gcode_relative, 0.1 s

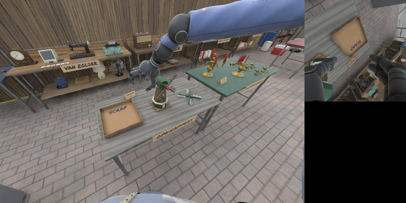R 678 106 422, 24 52 -82, 6 83 55, 89, tips 0 -62 177, 15 50 178, -15 50 178. Base. Camera 140 0 771, 73 4 -68, 5 -100 0

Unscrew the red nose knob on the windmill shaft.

G91 G1 X3.3 Y-16.1 Z-7.5 A3.5 B-0.4 C-1.4 S70.0
M100 (thumb) 0.0 3.1 0.0
M100 (index) 0.0 -3.7 0.0
M100 (middle) 0.0 -3.7 0.0
